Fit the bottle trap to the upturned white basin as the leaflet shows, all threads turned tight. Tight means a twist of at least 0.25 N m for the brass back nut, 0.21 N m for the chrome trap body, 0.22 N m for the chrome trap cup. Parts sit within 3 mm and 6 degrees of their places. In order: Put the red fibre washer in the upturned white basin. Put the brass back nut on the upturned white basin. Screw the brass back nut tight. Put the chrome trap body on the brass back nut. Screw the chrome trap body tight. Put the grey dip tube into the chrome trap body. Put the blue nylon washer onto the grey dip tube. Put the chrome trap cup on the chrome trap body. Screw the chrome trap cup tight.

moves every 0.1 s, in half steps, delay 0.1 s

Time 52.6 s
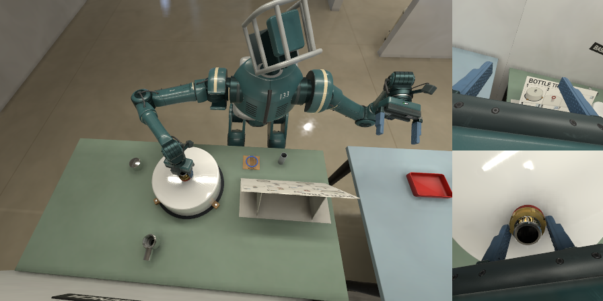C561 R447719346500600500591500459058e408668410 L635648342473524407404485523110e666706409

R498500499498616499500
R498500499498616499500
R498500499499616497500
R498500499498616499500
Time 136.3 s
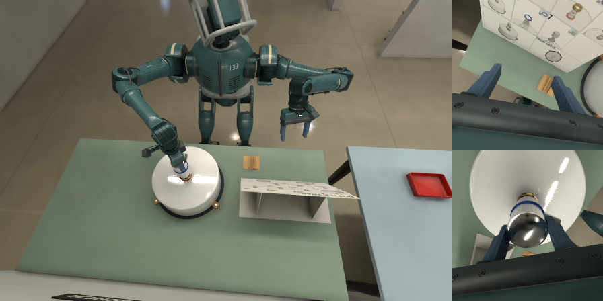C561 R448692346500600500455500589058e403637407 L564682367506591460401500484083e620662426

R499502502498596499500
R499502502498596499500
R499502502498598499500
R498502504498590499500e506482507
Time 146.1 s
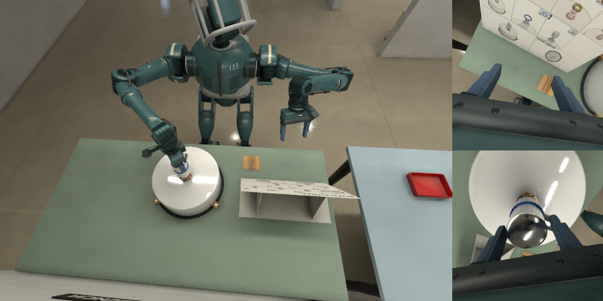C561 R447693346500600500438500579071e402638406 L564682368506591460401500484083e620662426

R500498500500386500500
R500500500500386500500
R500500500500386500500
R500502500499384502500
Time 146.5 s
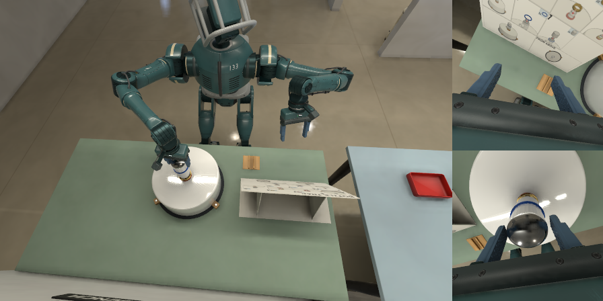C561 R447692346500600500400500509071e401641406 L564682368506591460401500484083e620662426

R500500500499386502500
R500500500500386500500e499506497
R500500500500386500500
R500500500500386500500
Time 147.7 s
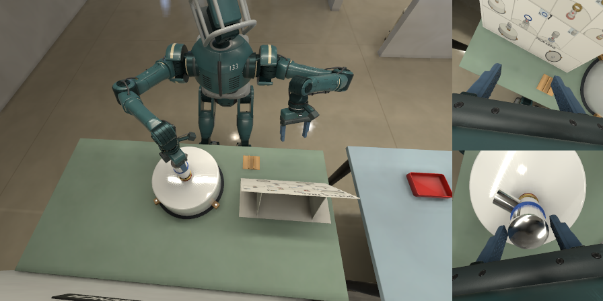C561 R447693346500600500573500431071e400648404 L564682368506591460401500484083e620662426

R500502500500386500500
R500500500500386500500
R500500500499386502500
R502500501501410503500
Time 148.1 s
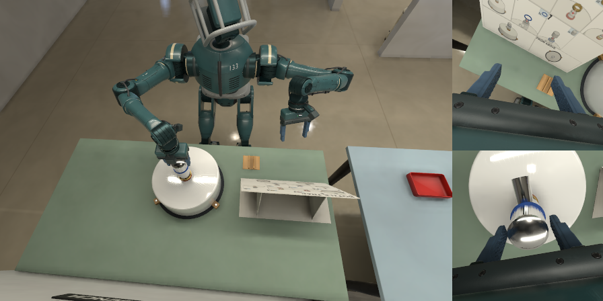C561 R447693346500600500600500506071e400650403 L564682368506591460401500484083e620662426

R500500500502454501500
hold
hold
R500500500500500500460
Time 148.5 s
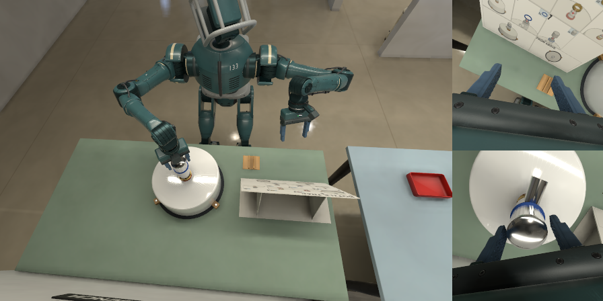C561 R447693346500600500589500546071e400651403 L564682368506591460401500484083e620662426

R500500500500500500460
R500500500500500500460
R500500500500500500460
R502500501500500500490
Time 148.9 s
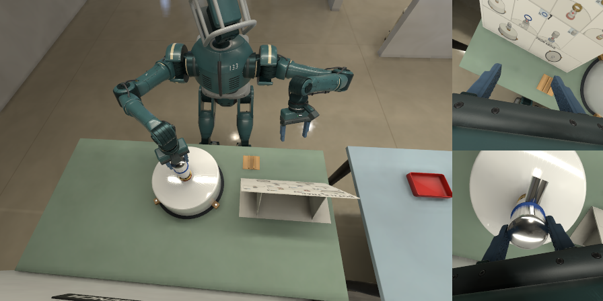C561 R447693346500600500589500546058e400651403 L564682367506591460401500484083e620662426

R502500501500500500490
R502500501500524500490
R502500501500568500500e501488503
R502500501500602500500
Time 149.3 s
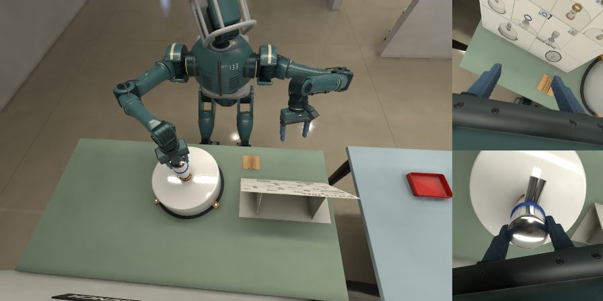C561 R447693346500600500594500534058e400651403 L564682367506591460401500484083e620662426

R500500500500612500500
R500500500498614499500
R500500500498614499500
R500500500500616500500
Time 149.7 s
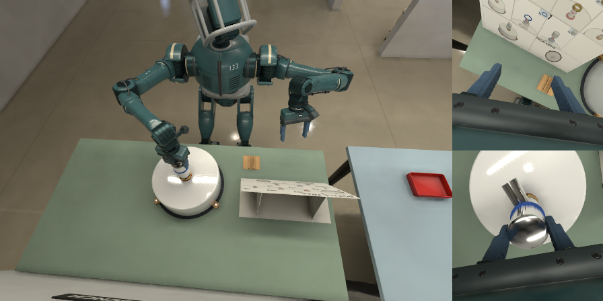C561 R447693346500600500590500456058e400649403 L564682368506591460401500484083e620662426

R500500500498616499500 L500500500
R499500502498616499500e498486506
R499500502498614499500
R499500502498614499500
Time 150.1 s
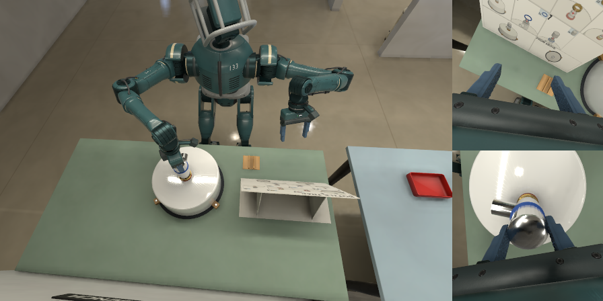C561 R447693346500600501529501404058e401647404 L564682367506591460401500484083e620662426

R499500502498614499500
R499500502498614499500
R498500504498614499500e498486506
R498500504498614499500
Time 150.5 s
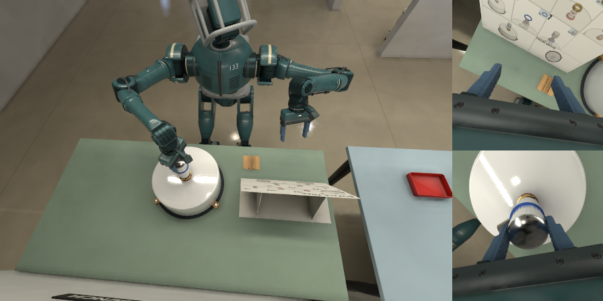C561 R447693346500600501449501414058e401645404 L564682367506591460401500484083e620662426

R498500504500614500500
R498500504500614500500
R500500504500614500500
R500500504500616500500e504482506
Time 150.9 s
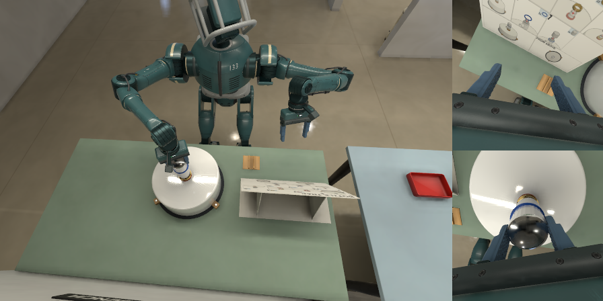C561 R447693346500600500402500478058e401643405 L564682367506591460401500484083e620662426

R500500504500614500500
R500500504500614500500
R502500505500612500500
R502502505500614500500
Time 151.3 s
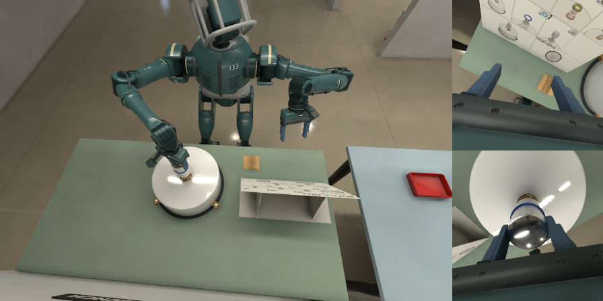C561 R447693346500600500418500557058e402640406 L564682367506591460401500484083e620662426

R502502505501614498500
R502502505499614497500e507478505
R503502503498614499500
R503502503498612499500
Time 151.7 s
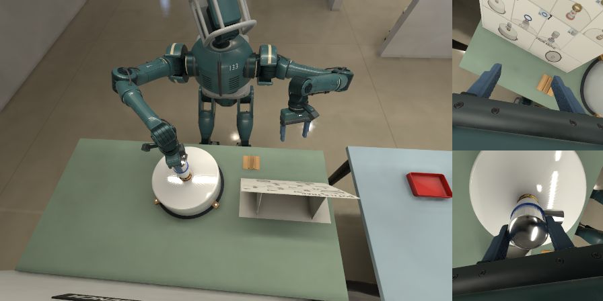C561 R447693346500600500486500599058e403637407 L564682367506591460401500484083e620662426

R503502503498614499500
R503502503498590499500
R504500502498546499500
hold
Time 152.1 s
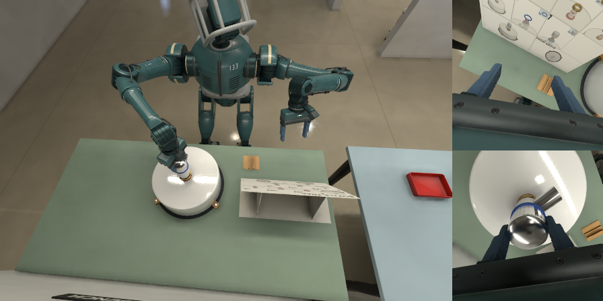C561 R447693346500600500553500585058e404633408 L564682367506591460401500484083e620662426

hold
R502500501500498500513
hold
R502500501
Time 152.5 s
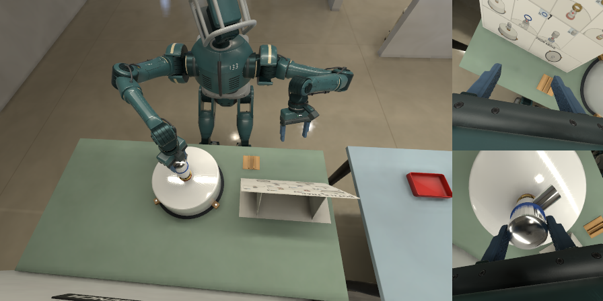C561 R447693346500600501555499584065e405633408 L564682367506591460401500484083e620662426

hold
R500500500498492499500
R500500500500454500500
R500500500500412500500
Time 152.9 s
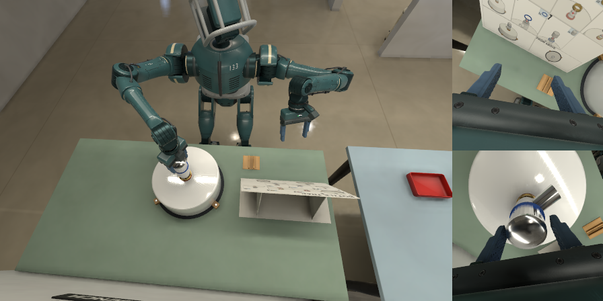C561 R447693346500600500550500587071e404633408 L564682367506591460401500484083e620662426

R500502500500392500500
R499502502499386502500
R500500500499386502500
R500500500500386500500
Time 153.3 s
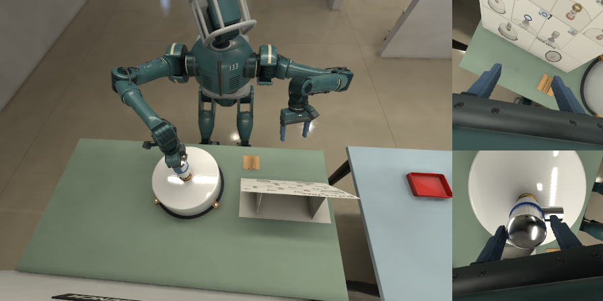C561 R447693346500600500475500597071e403637407 L564682367506591460401500484083e620662426

R498500499500386500500
R498500499500384500500e497510497
R500500500499386502500
R502500501499388502500
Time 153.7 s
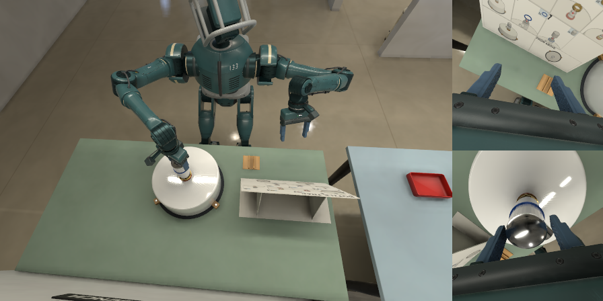C561 R447693346500600500412500548071e401640406 L564682367506591460401500484083e620662426

R500500500500386500500
R500500500500386500500
R500500500500384500500
R500500500499386502500
